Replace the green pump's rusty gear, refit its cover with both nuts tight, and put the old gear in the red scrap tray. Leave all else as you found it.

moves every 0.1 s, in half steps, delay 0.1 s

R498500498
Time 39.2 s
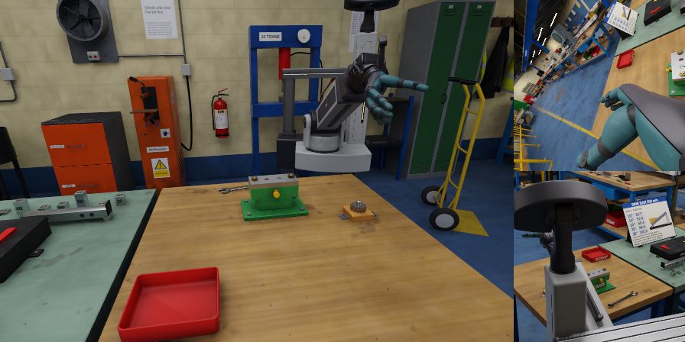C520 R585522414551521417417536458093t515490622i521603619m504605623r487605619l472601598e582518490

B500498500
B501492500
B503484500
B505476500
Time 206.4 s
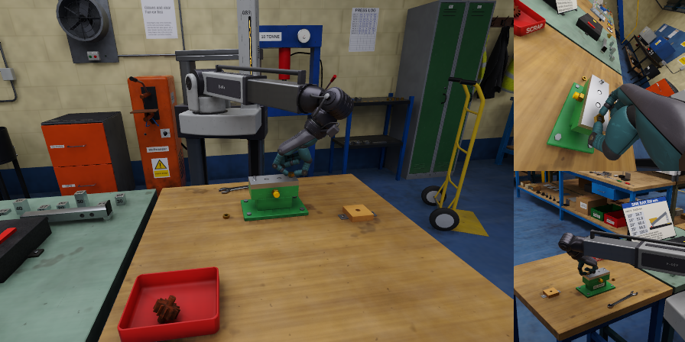C520 R524577434501600500401501512000t518534604i519562604m507533573r492528568l484530559e536526455

R497500497500444500500t500499500i500501500r499500500
R495500497500410500500t500499500i500501500r499500500
R494498499500392500500t500498500i500502500r500500499
R496498499500390500500t500498500r501500500
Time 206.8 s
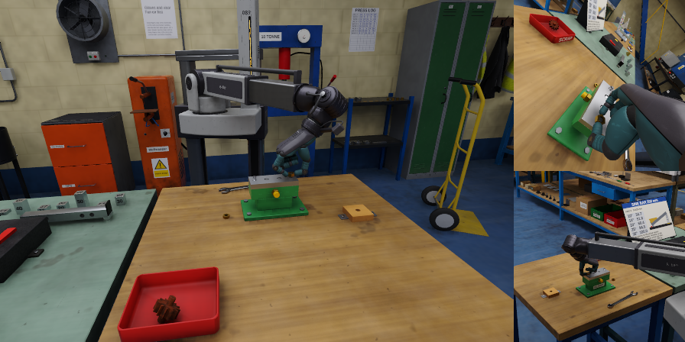C520 R524577433500600501406501465002t518532604i519564604m507533574r492528568l483530559e530526468

R496498499500388500500t499498499
R497498497498388500500
R498500498498386498500m500501504r499501502l500500502
R497500497500388498500t500500501i499500501m500502508r499502505l499500502
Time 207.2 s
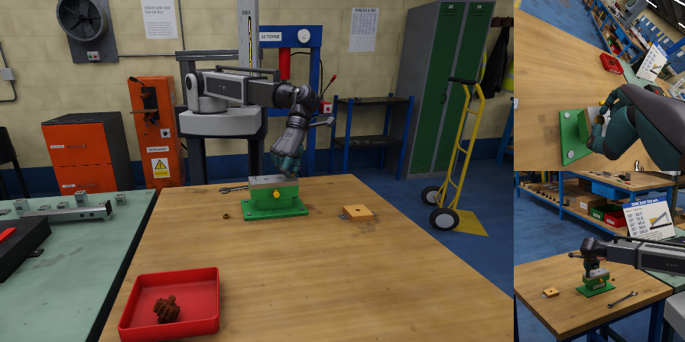C520 R524577433500600501463501407004t517529603i519565604m507533574r493528568l484530559e512526481

R499500496500390498500m500503509l499501507
R499500496498388498500m499502508r499502506
R499500496498388498500r500501505l499502507
R499498496500388498500m500501503r500501503l500501505
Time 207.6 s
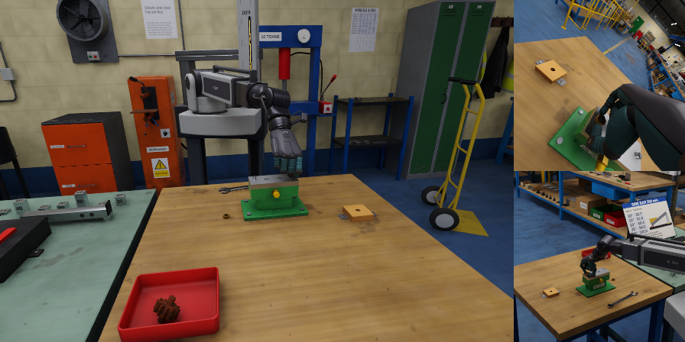C520 R524577433499600501543501410006t517530604i518565605m506535584r491531575l483531566e495526477

R501498496501388496500l500501502
R501498496501390496500m500501501r500500501l500501502
R501500496503388497500
R500498498502388498500
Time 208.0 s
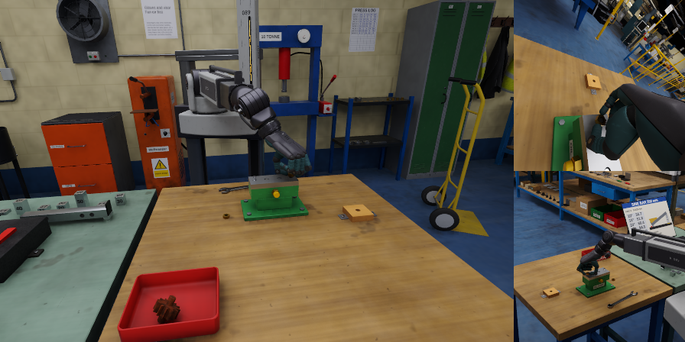C520 R524577432499600499595501469006t518530604i518565605m506536586r492531578l482532569e488526458

R502498498502386498500l500500501
R500498500502388498500
R500498500504388499500
R500498500504396499500r500500499
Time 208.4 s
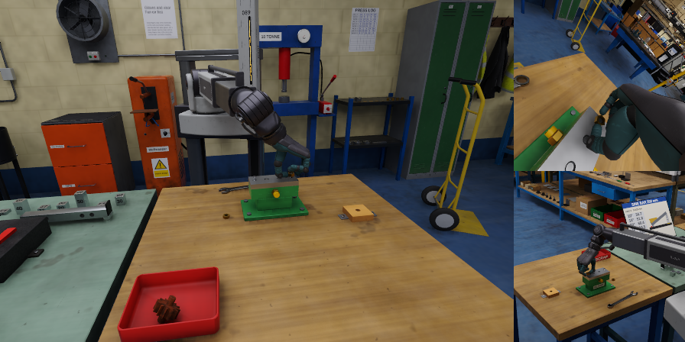C520 R525577433500600499587501549006t518529604i518565605m506536586r492531579l482533570e495526438

R500498498504434499500
R500498498502474500500
R498498500
hold
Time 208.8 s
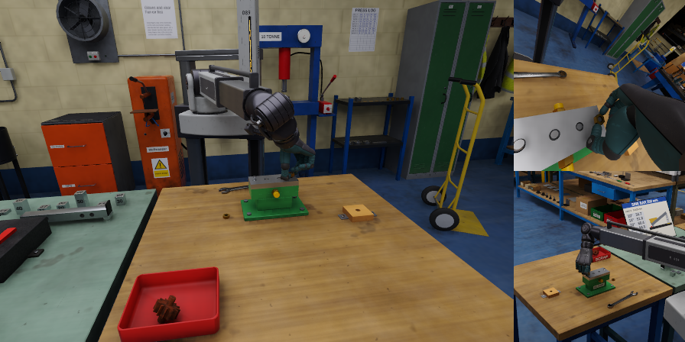C520 R525577433500600500561500579006t518529604i518565605m506536586r492531578l482532570e501526432

hold
hold
Rt500504499i501496499
R496498499t500505500i501495499
Rt500505500i501495499
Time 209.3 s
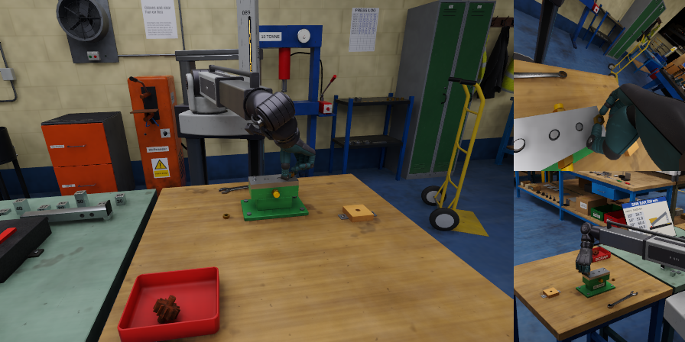C520 R525577433500600500561500579003t517531604i519562605m506536586r492531578l482532570e501526432

R496498499t500499500i500495499
R496498499500502500500t501500498i500499499
R498500500500504500500t501503498i501497498m500499498r500500497l501499498
R498500498500508500500t501506497i501494497m500498496r500499496l501499496
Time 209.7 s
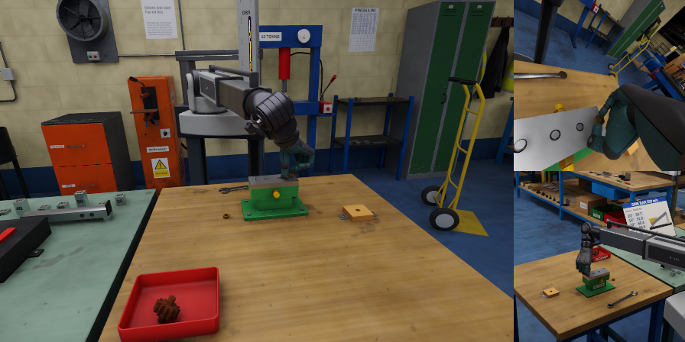C520 R525577433500600500562500578002t518532604i519561604m506536586r492531578l482532570e501526432

R497498497500518500500i501494497m500498496r500499496l502499496
R496498499500554500500t500506497i501493496m500498496r500499496l502499496
R496500499500590500500t500506497m500498496r500499496l502500496
R496500499500608500500m500499496r500499496l501499496
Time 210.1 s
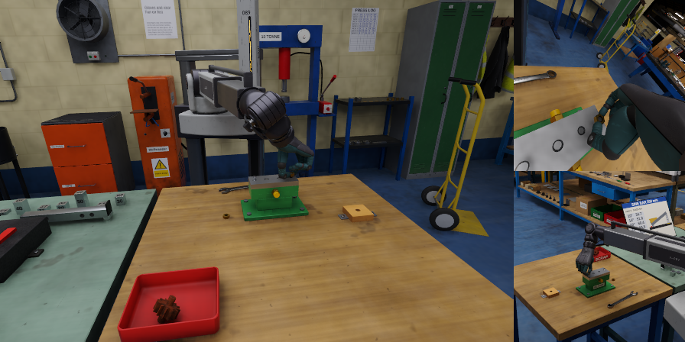C520 R524577432499600500587500550000t518533604i519561604m506533581r492530573l484531564e494526439

R497500497498612500500m500499496r500499496l501499496
R496500499498612500500m501499496r500499496l500499496
R496500499498610500500m501499496r500499496
R496500499498610500500m500499496r500499496
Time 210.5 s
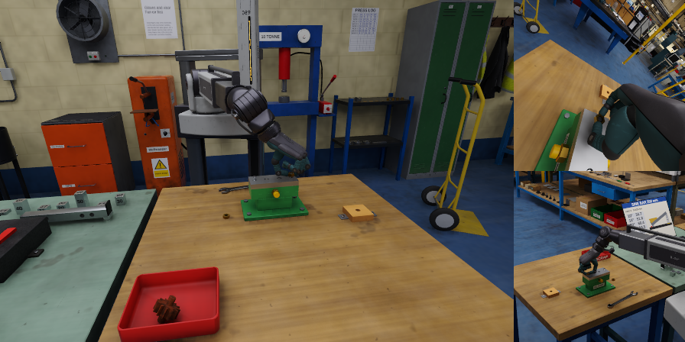C520 R524577432499600502596501470000t518533604i519561604m507532576r492529569l484530559e487526459

R496500501496612499500m500499496r500500496l500501499
R496500501496612501500
R496500501498610502500m500500497r500500497l500501499
R498498500498610502500
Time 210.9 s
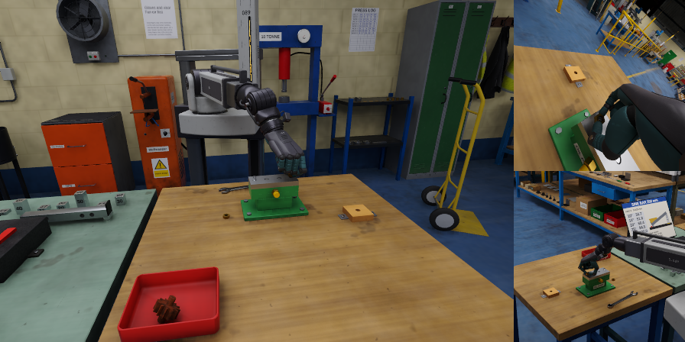C520 R523577433500600502542501409000t518534604i519561604m507531572r492528566l483531557e496526477

R498498500498610502500t499505497m500501498r500500497
R498498500498612502500
R498498500497610503500
R498498500497610503500
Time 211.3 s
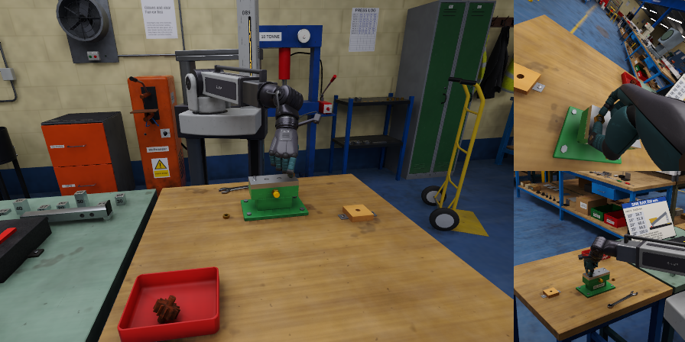C520 R523577433501600501463501407000t518534604i519561604m507532570r492528564l483531557e514526480

R498498500499610504500
R498498498502612502500
R498498498502612502500
R498498500502612502500
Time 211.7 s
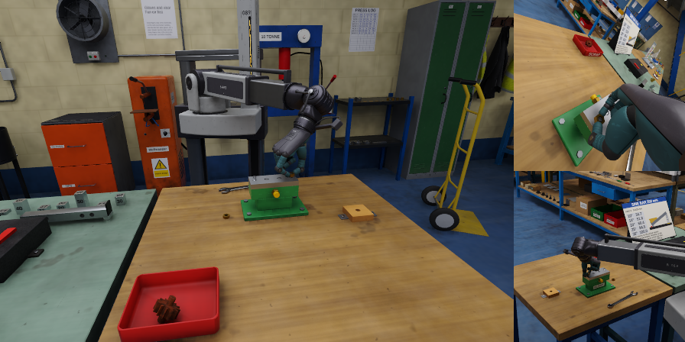C520 R524577434501600500407501464000t517534604i519561604m507532570r492528564l483531557e531526467

R498498500502606502500
R498498498502566502500
hold
R496498499502504500500
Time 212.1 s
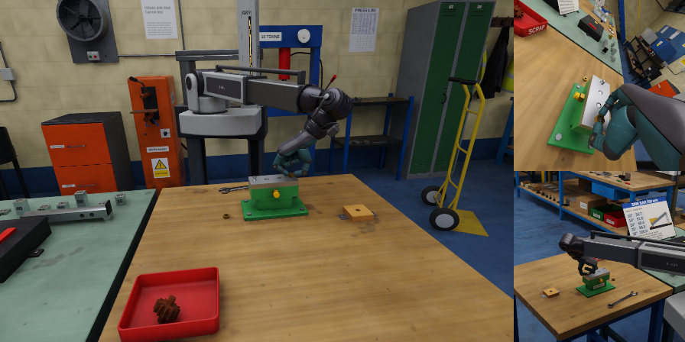C520 R524577434500600499401501513000t517534604i519561604m507532570r492528564l483531557e536526454

hold
Rt500504497i501494497
Rt500501499i500498499r500500499
R496498499502498500500t500499500i500501500r500500501
R496498499502492500500r499500500
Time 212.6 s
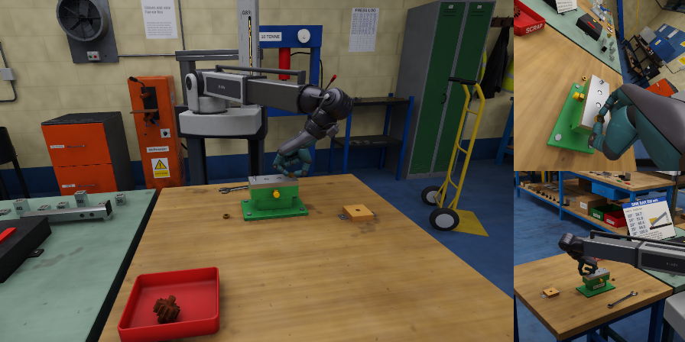C520 R524577434500600500401500512000t517533605i518562605m507532570r492528564l483531557e536526454

R497498497500480500500t500499500i500501500r500500499
R495498497500444500500t500499500i500501500r500500499
R494500499500410500500t500497499i500503500
R494500499500392500500t500497499
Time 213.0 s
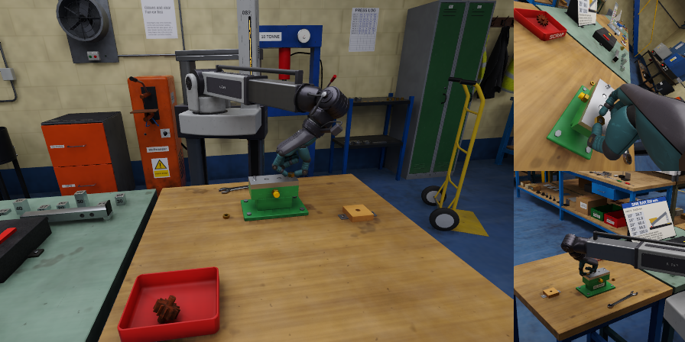C520 R524577433500600500403501474002t518530605i518563605m507532570r492528565l483531557e533526463

R496498499500388500500
R497498497500388500500t499499500
R497500497498386498500
R498500498498388498500t500501500m500501508r500500503l500500506
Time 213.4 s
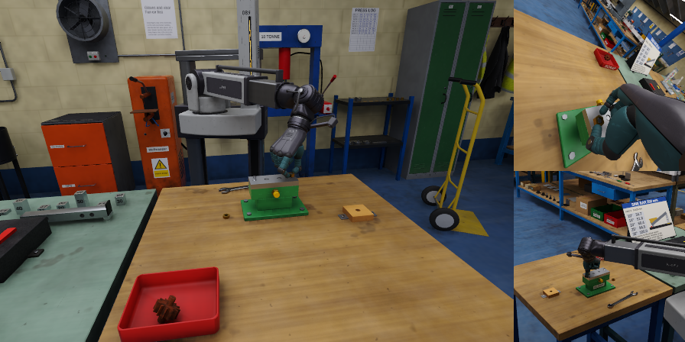C520 R523577433500600501454501411006t517528604i518565605m507532570r492528565l483531557e517526479

R498500498498390498500m500502509r499502509l500500505
R498500498500390498500m499502509l500501509
R499500496500390498500m499503509r499501504l500500505
R499500496498390498500t500501500m499502507r500501503l500501504
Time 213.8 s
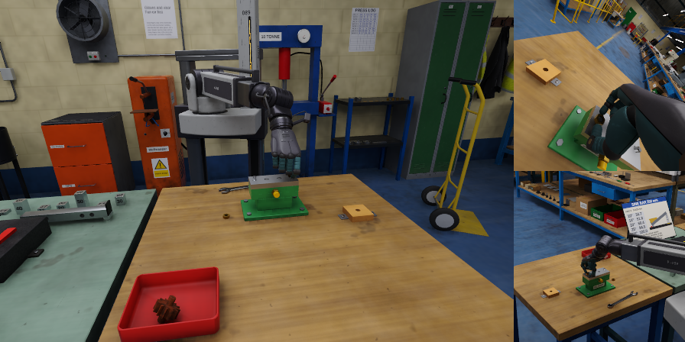C520 R524577433499600501533502406006t517529604i518565605m506534581r491530573l483531565e499526479

R499500496501388496500m500501505r500501503l500501502
R499498496501388496500m500501503r500501503l500501502
R501498496501388496500r500501503l500501502
R503500497503386497500l500501504
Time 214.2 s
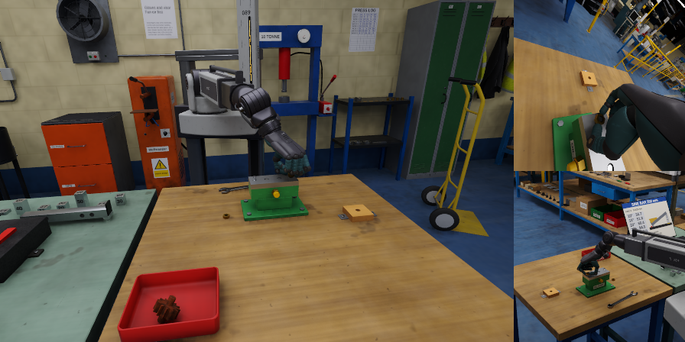C520 R524577432499600500592501460006t517530604i518565605m506536586r491531577l482532567e488526464

R503500497503388497500
R502498498503388497500
R500498500502390498500l500500501
R500498500502388498500
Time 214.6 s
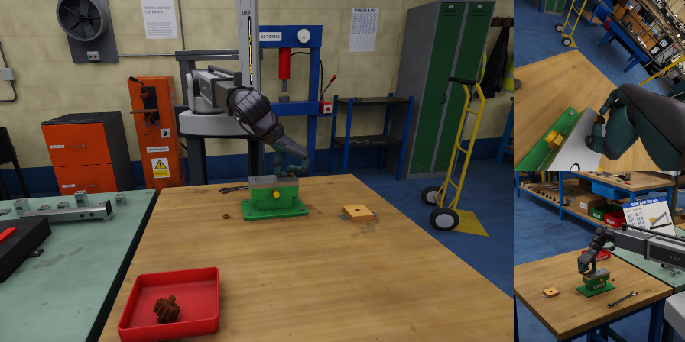C520 R524577432500600499592501540006t517530604i518565605m506536586r492532578l482533570e492526442

R500498500504396501500
R500498500504436501500
R498498500504476501500
hold
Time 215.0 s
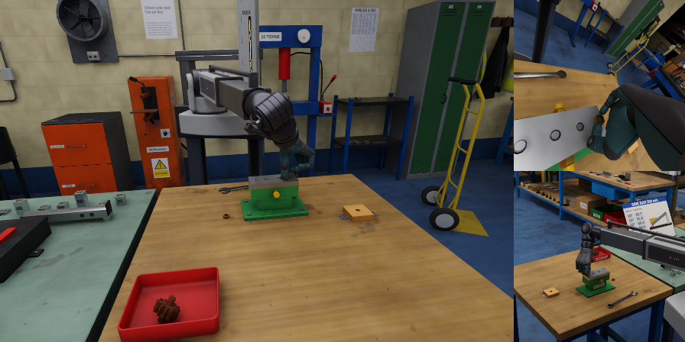C520 R525577433500600500561500579006t517530604i518565605m506536586r492532578l482533570e501526432

hold
R500500498500500500500t500502500i499499500
Rt500505500i500496500
R498500500
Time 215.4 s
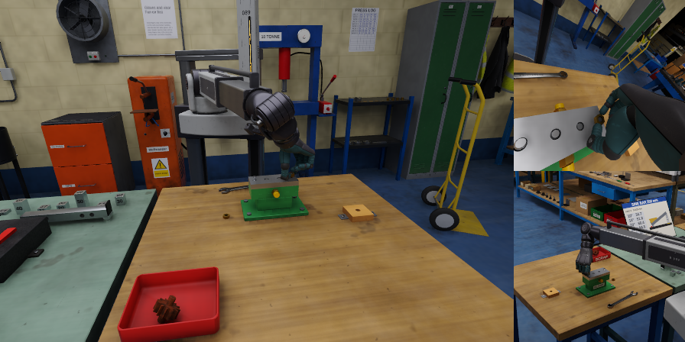C520 R525577432500600500561500579003t517532604i518564605m506536586r492532578l482533570e501526431

Rt500499500i500495500
R498500500500502500500i500499500
R498500500500504500500t501501498i501498498m500500499r500499498
R498498500500508498500t501505497i501496497m500499496r500499496l501499497
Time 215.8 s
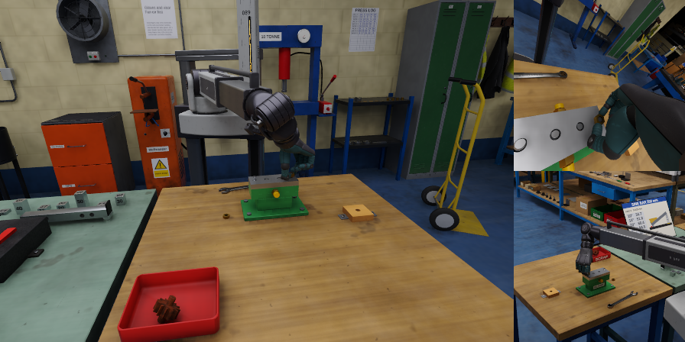C520 R525577433500600500562500578003t517531604i518562605m506536586r492532578l482533570e501526432

R496498499500518498500t501504498m500498496l501499496
R496500499500554500500t500505498i500495498m500498496r500499496l502499496
R496500499500590502500i501495498m500498496r500499496l501499496
R496498499498608500500t500505498i501494497m500499496r500499496l501499496
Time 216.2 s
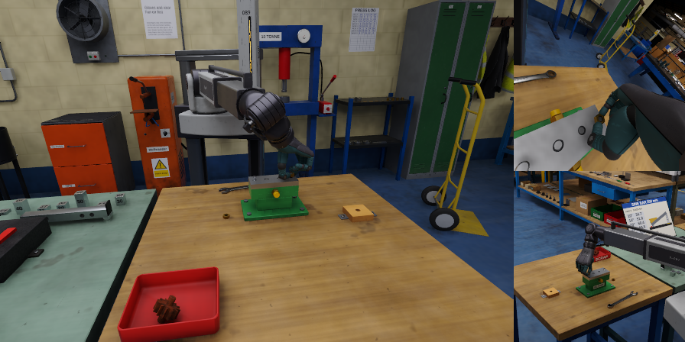C520 R524577432499600501587500550000t517533604i518561604m506534581r492530574l483531565e494526439

R496498499498612500500m500499496r500499496l501499496
R496500499498612500500t501506497m500499496r500499496l501500496
R496500499498610500500m500499496r500499496l501500497
R496500499498612500500m500499496r500499496l500500497
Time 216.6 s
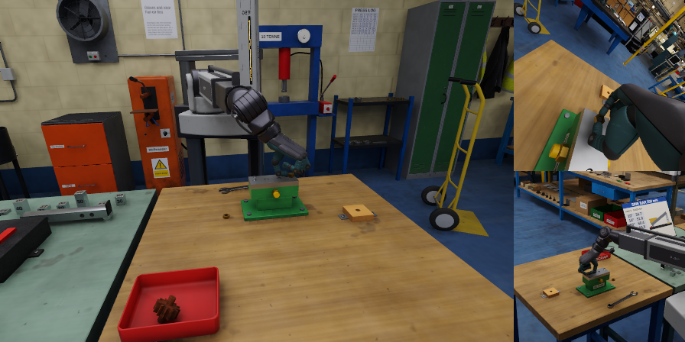C520 R524577432499600501595501470000t518533604i519561604m507533576r492529569l484530560e487526460

R496500501498612500500m500499496r500499496
R496498501498612502500m500499496r500500496l500501498
R496498501496612501500
R498498500496610501500t500505497m500500497r500500497
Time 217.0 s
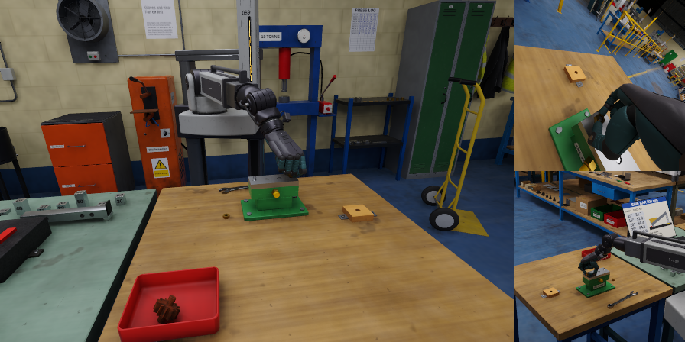C520 R523577433500600502543502410000t518534604i518561604m507532572r492529566l483531557e496526477

R498498500498610502500
R498498500498610502500
R498498500497614503500
R498498500497614503500
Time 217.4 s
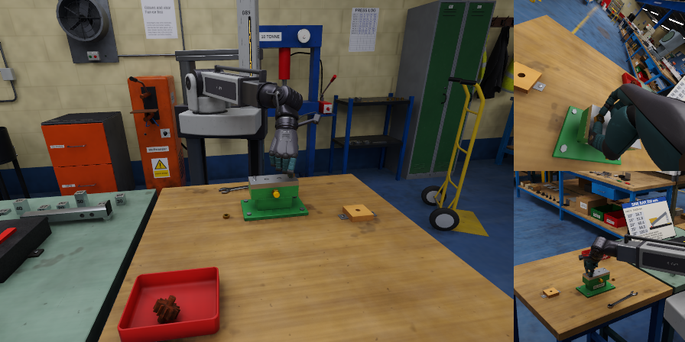C520 R523578433501600501463501407000t518534604i518561604m507532570r492528565l483531556e514526480

R498498498500612502500
R498498498500612502500
R498498498500612502500
R498498498502612502500
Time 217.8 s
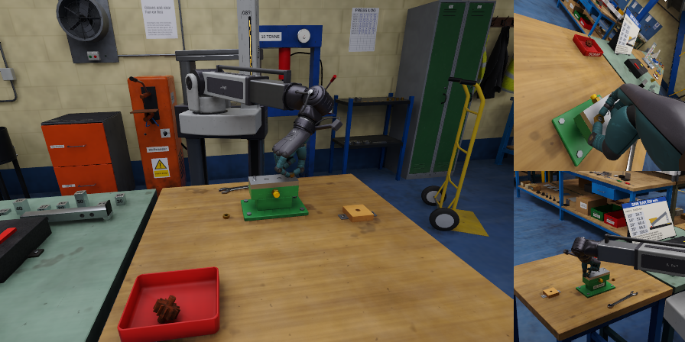C520 R524578434501600499407501464000t518533604i518561604m507532570r492528565l483531556e531526467

R498498498502604502500
R498498498502566502500
hold
R495498497502506500500
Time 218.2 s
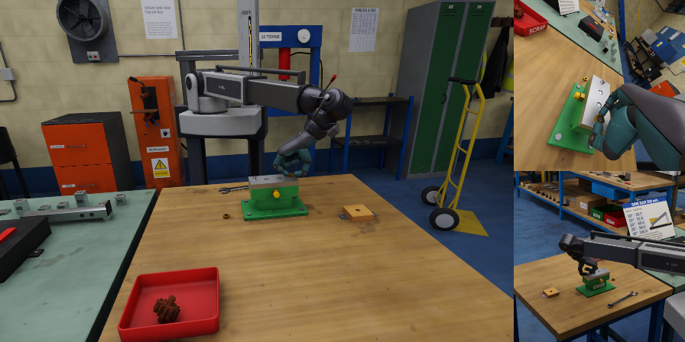C520 R524578434500600500401500512000t517534604i518561604m507532570r492528565l483531556e536527454

hold
hold
Rt500504497i501495498
R496496499500496500500t500501499i500498499
R494496499500492500500t500499500i500501500r500500499
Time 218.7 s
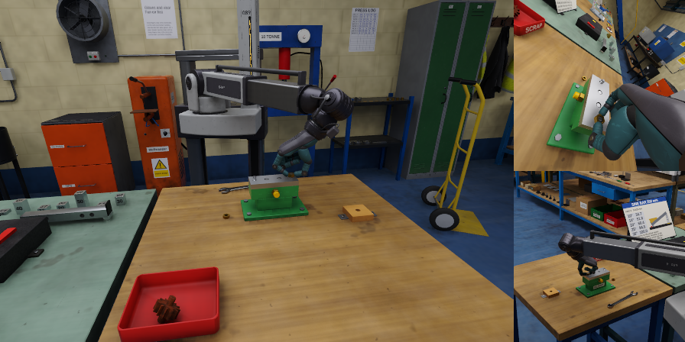C520 R524577434500600500401500512000t517533604i518561605m507532570r492528565l483531556e536526454

R495496497500480500500r500500499
R495498497500444500500t500499499i500501500r499500500
R494498499502410500500t500499499i500501500r499500500
R494498499500392500500t500497499i500503500r500500499
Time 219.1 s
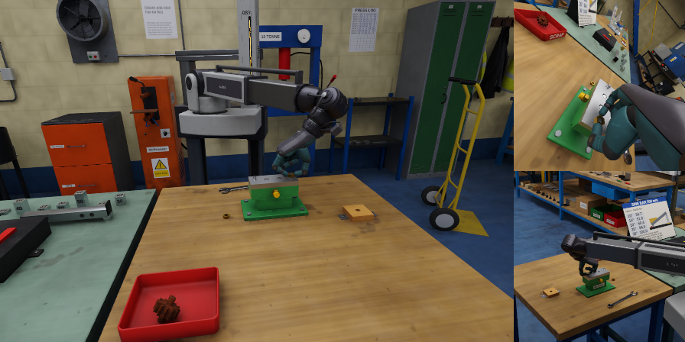C520 R524577433500600501403500474002t518531605i518562604m507532570r492528565l483531556e533526464

R497498497500390498500r501500500
R497498497500388500500
R497500497498388500500t499500500
R497500497498388498500m500500502r499500501l500500501
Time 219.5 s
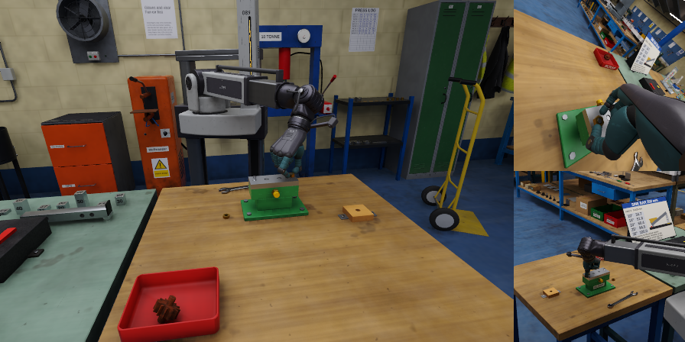C520 R523577433500600501453501412005t517529604i518565604m507532570r493528565l483531557e517526479

R497500497500388498500t500501500m500502509r499501506l499500506
R498500498500388498500m500501511l499500505
R499500496498388498500m500502511r500500505l499500507
R499498496499390496500m500501504r499502507l500501509
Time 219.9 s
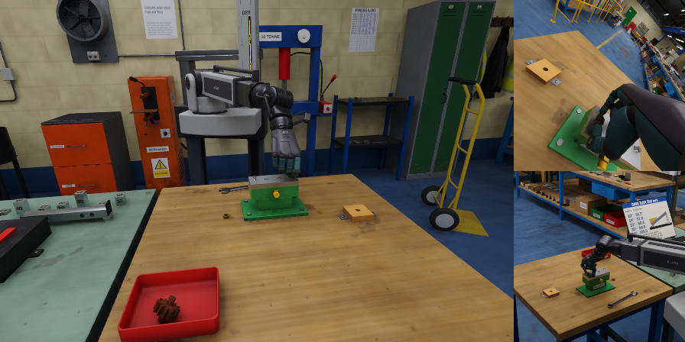C520 R523577433499600501533502406005t517530604i518565604m507533580r492529571l482531562e499526479

R499498496501388496500m500501503l500501508
R501498496501388496500m500501503r500501503l500500504
R501500496501390496500r500501501l500501502
R501500496501388496500m500501503l500501502
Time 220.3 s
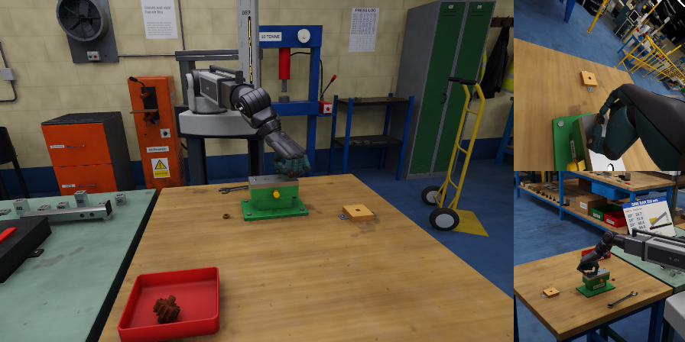C520 R524577432499600500591501459005t517530604i518565604m507534584r491531577l482532569e488526464

R502498498501386496500m500501502
R502498498502386498500m500501502
R500500498502388498500m500501501
R500500500502388498500
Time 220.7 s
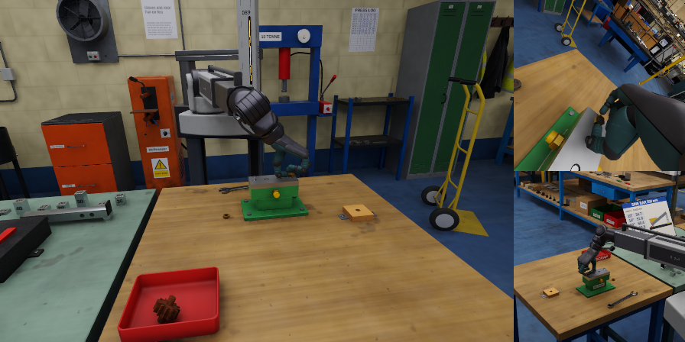C520 R525577432500600499591500541006t517530604i518565604m507535587r491532578l482532570e492526442

R498500500504396501500
R498500500504434501500
R500498500502476500500
R498498500
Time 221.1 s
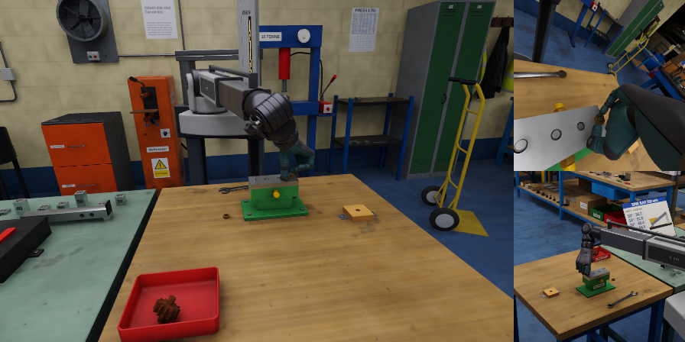C520 R525577433500600500561500579006t517530604i518565604m507536587r491532578l482532570e501527432

R498498500502498500500
hold
hold
Rt500502500i500499500
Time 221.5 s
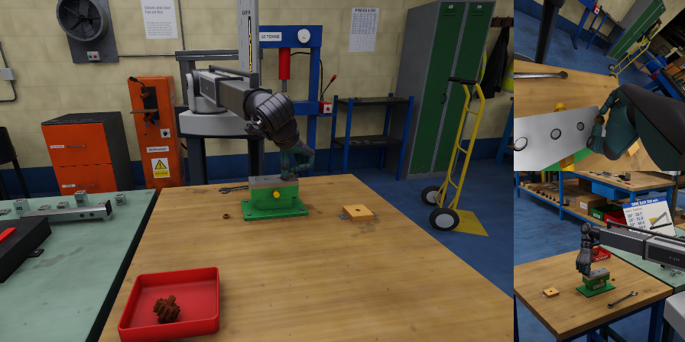C520 R525577433500600500561500579006t517530604i518565604m507536587r491532578l482532570e501527431

R498500498500502500500t500505500i500496500
hold
Rt500501500i500496500
Rt500499500i500499500
R498500500500504500500t500501498i500497498m500500499r500499498l501500499
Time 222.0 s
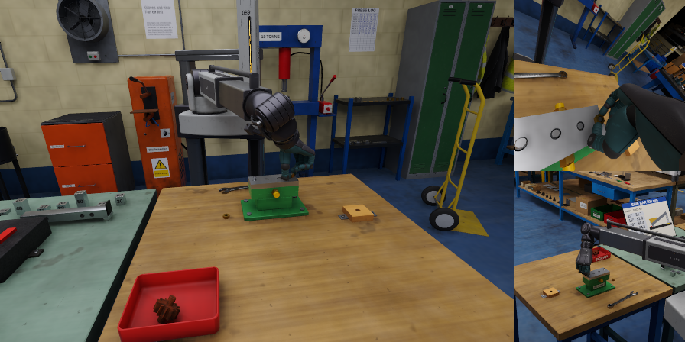C520 R525577432500600500561500579002t517532604i518562605m507536587r491532578l482532570e501527431

R498500500500508500500t501505497i501495497m500498496r500499496l501499496
R496500499500518500500t501506497i501494497m500498496l502499496
R496500499500554500500m500498496r500499496l502499496
R496500499498590500500t500507498i501494497m500498496r500499496l502500496
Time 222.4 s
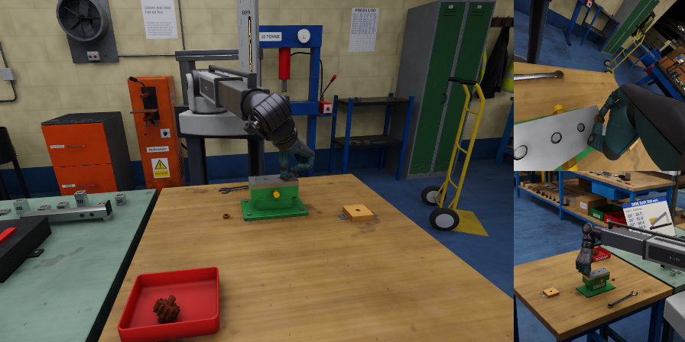C520 R525578432499600500576500565000t518533603i518561604m507534583r491530575l483531566e497527435

R496498499498608500500m500498496r500499496l501499496
R496500499498612500500i501493497m500499496r500499496l501499496
R496500499498612500500t501506497m500499496r500499496l500499496
R496500499498612500500m500499496r500499496
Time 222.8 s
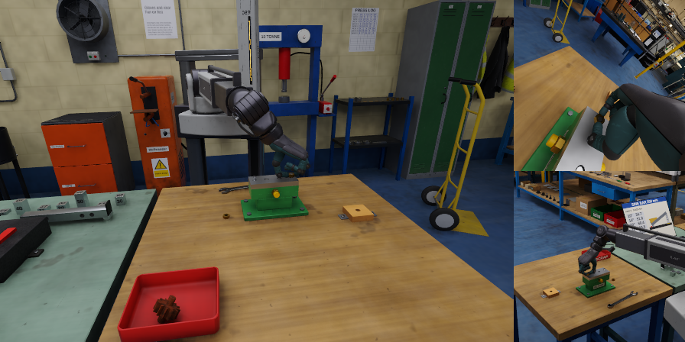C520 R524577432499600501600501490000t517533604i518561604m507532578r492529570l484530560e488526454

R496500499498610500500i501494497m500499496r500499496l500500498
R496500501498610500500m500500496r500500496l500501498
R496500501496610499500
R496500501496612501500m500500497r500500496
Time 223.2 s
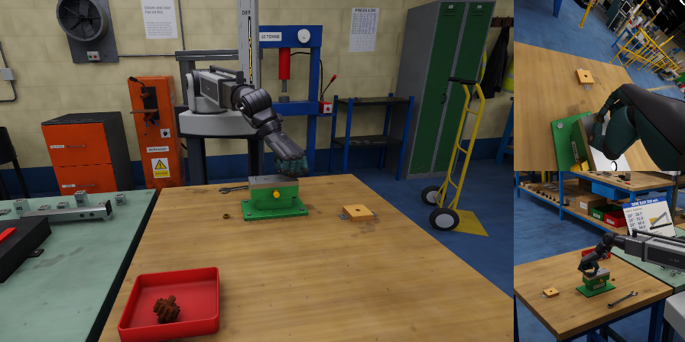C520 R523578432500600502561501421000t518533604i518561604m507532573r492529566l483531557e492526474

R498498502498612502500
R498498500498610502500
R498500500498610502500m500501498
R498498500497612503500
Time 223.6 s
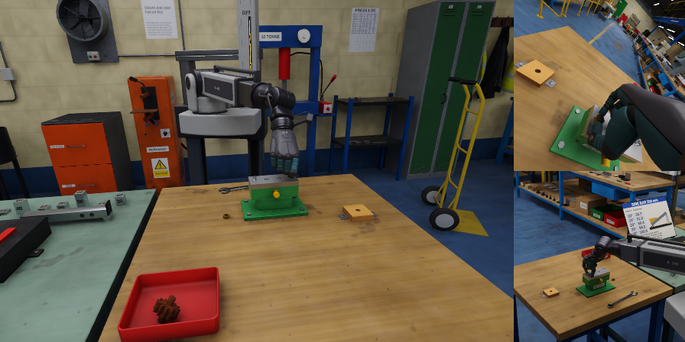C520 R523578433501600501483501401000t518533604i518561604m507532571r492528565l483531557e509526481

R498498500499612504500
R498498498500612502500
R498498498500612502500
R498500498502610502500
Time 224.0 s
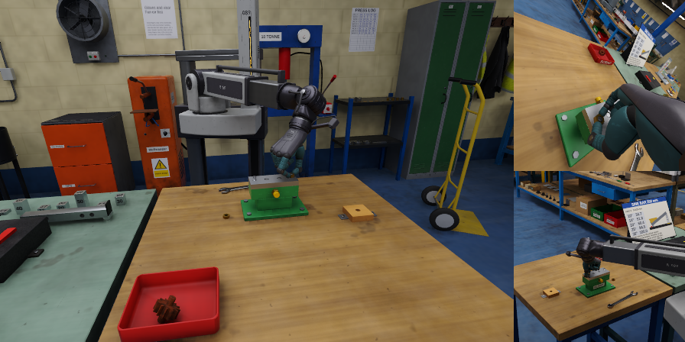C520 R524578434502600500416501445000t518533605i518561604m507532570r492528565l483531557e528526472

R498500498502612502500
R498498498502604502500
R498498498502568502500
hold
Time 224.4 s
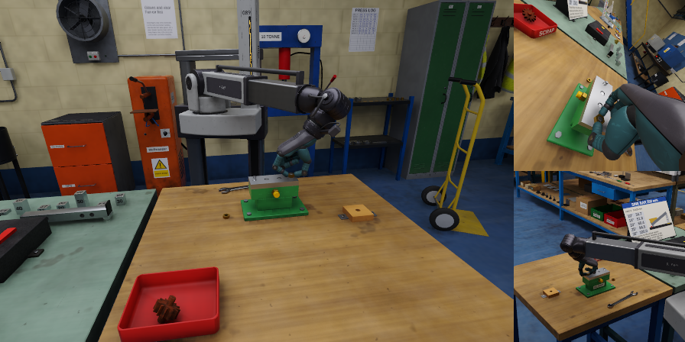C520 R524578434501600499401501511000t518533604i518561604m507532569r492528565l483531557e536527455

hold
hold
R497498497502500500500t500503498i501497498r500500499
R497496497502498500500t499500500i500499500r500501500
R495494497502492500500t500499500i500501500r499500500
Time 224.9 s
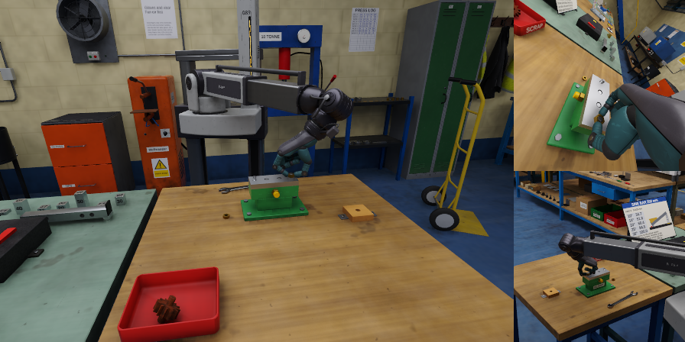C520 R524578434500600500401500513000t518533605i519561605m507532570r492528565l483531557e536527454

R495496497500480500500t500499500r500500499
R496498499500446500500t501499499i500501500r500500499
R494498499500410500500t501499499i500502500
R494498499500392500500t500497500i499503500
